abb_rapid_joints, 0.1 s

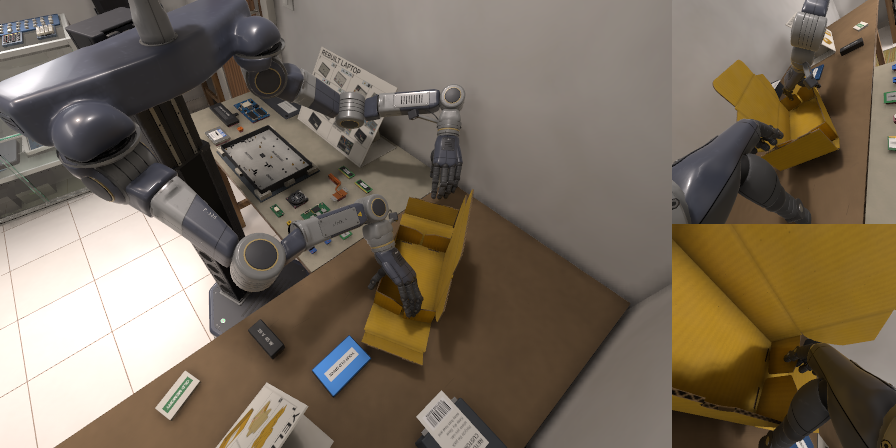R joints -7 65 -90 56 21 -88 69, 582 -11 53, 4 -46 -89, 99 -8 9, 96, tips 13 -14 121, 23 106 124, 1 111 124, -12 103 122, -28 102 103. L joints 50 58 -41 54 85 -94 -78, 552 329 149, 8 -21 -98, -35 91 -22, 96, tips 15 12 123, 21 -106 124, 4 -103 125, -13 -100 123, -28 -96 106. Torso joints 603. Base. Camera 648 -389 805, -32 53 -78, 87 50 -2
T_ROB_R: MoveAbsJ [-7.1,65.4,-90.0,55.9,21.1,-87.7,69.3], vmax, fine, tool0;
T_ROB_R: g_MoveTo 96.0;
T_ROB_R: Set_thumb [12.7,-14.1,121.3];
T_ROB_R: Set_index [22.7,105.8,123.7];
T_ROB_R: Set_middle [0.8,110.5,123.6];
T_ROB_R: Set_ring [-12.1,103.4,121.9];
T_ROB_R: Set_little [-28.4,102.1,103.5];
T_ROB_L: MoveAbsJ [50.1,57.6,-41.4,54.4,84.5,-94.4,-78.5], vmax, fine, tool0;
T_ROB_L: g_MoveTo 96.0;
T_ROB_L: Set_thumb [15.4,11.9,123.1];
T_ROB_L: Set_index [20.5,-105.6,124.2];
T_ROB_L: Set_middle [3.9,-102.6,125.0];
T_ROB_L: Set_ring [-12.6,-99.8,123.0];
T_ROB_L: Set_little [-28.2,-96.0,105.9];
Set_torso [602.7];
Set_base [0.0,0.0,0.0];

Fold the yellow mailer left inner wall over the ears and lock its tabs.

T_ROB_R: MoveAbsJ [-7.5,65.2,-90.0,54.9,21.4,-87.5,69.0], vmax, fine, tool0;
T_ROB_R: Set_thumb [14.7,-12.7,122.3];
T_ROB_R: Set_index [21.2,107.1,123.3];
T_ROB_R: Set_middle [4.1,107.9,124.9];
T_ROB_R: Set_ring [-12.1,103.2,121.9];
T_ROB_R: Set_little [-28.3,102.3,104.0];
T_ROB_L: MoveAbsJ [49.9,57.7,-41.4,54.1,84.5,-94.3,-78.7], vmax, fine, tool0;
T_ROB_L: Set_thumb [15.4,8.2,123.7];
T_ROB_L: Set_index [20.8,-101.7,124.8];
T_ROB_L: Set_middle [3.8,-100.4,125.1];
T_ROB_L: Set_ring [-12.7,-101.2,122.0];
T_ROB_L: Set_little [-27.5,-94.3,106.1];
